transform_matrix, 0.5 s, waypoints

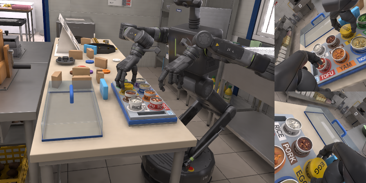R 585 128 73, 0 1 -100, 98 17 0, 49, tips 15 13 124, 24 77 125, 6 77 124, -10 42 56, -22 42 51. L 490 312 116, 0 0 -100, -98 22 0, 65, tips 15 -7 124, 24 -87 125, 6 -87 126, -10 -40 66, -22 -39 59. Base. Camera 1167 975 457, -56 -74 -37, -81 58 8
right matrix: -0.173 0.985 0.003 0.585 0.985 0.173 0.006 0.128 0.005 0.004 -1.000 0.073; gripper: 0.049; thumb: 0.015 0.013 0.124; index: 0.024 0.077 0.125; middle: 0.006 0.077 0.124; ring: -0.010 0.042 0.056; little: -0.022 0.042 0.051
left matrix: -0.221 -0.975 -0.004 0.490 -0.975 0.221 -0.002 0.312 0.003 0.003 -1.000 0.116; gripper: 0.065; thumb: 0.015 -0.007 0.124; index: 0.024 -0.087 0.125; middle: 0.006 -0.087 0.126; ring: -0.010 -0.040 0.066; little: -0.022 -0.039 0.059
base: 0.000 0.000 0.000

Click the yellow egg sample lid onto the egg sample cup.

right matrix: -0.182 0.983 -0.003 0.584 0.983 0.182 -0.005 0.128 -0.005 -0.004 -1.000 0.082; gripper: 0.035; thumb: 0.018 0.053 0.112; index: 0.022 0.056 0.120; middle: 0.005 0.057 0.118; ring: -0.011 0.043 0.056
left matrix: -0.221 -0.975 0.006 0.491 -0.975 0.221 0.007 0.313 -0.008 -0.004 -1.000 0.116; ring: -0.010 -0.040 0.065; little: -0.021 -0.039 0.060
